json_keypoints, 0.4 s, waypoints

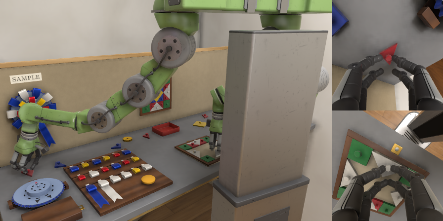R 295 -130 899, 0 0 -100, -68 73 0, 8, tips 18 -11 146, 18 13 146, -18 6 145, -18 -5 145. L 487 673 889, 21 23 -95, -74 67 0, 19, tips 18 16 147, 18 -19 146, -18 -17 147, -18 19 146. Base. Camera -634 553 1452, 86 -40 -31, -41 -91 0
{"right": {"points": [295.4, -130.3, 1019.1, 304.9, -140.7, 899.1, 285.9, -120.1, 899.1], "thumb": [18.4, -10.6, 146.2], "index": [18.4, 13.5, 146.1], "middle": [-18.4, 5.6, 145.4], "ring": [-18.4, -5.4, 145.2]}, "left": {"points": [462.6, 645.2, 1003.2, 472.6, 686.1, 889.1, 501.8, 659.9, 889.0], "thumb": [18.2, 16.2, 146.8], "index": [18.4, -19.0, 146.3], "middle": [-18.4, -16.6, 146.9], "ring": [-18.4, 18.6, 146.3]}, "base": [0.0, 0.0, 0.000]}

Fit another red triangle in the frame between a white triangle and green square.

{"right": {"points": [293.8, -130.2, 1008.5, 300.5, -137.7, 888.5, 286.9, -123.0, 888.5], "thumb": [18.4, -0.1, 141.6], "index": [18.4, -2.4, 139.5], "middle": [-18.4, -7.8, 138.8], "ring": [-18.4, 8.3, 138.5]}, "left": {"points": [462.5, 645.2, 1003.3, 477.5, 681.6, 889.3, 496.7, 664.4, 889.2], "thumb": [18.2, 8.1, 146.8], "index": [18.4, -12.7, 146.3], "middle": [-18.4, -7.4, 146.9], "ring": [-18.4, 12.3, 146.3]}, "base": [-0.1, -0.2, 0.000]}
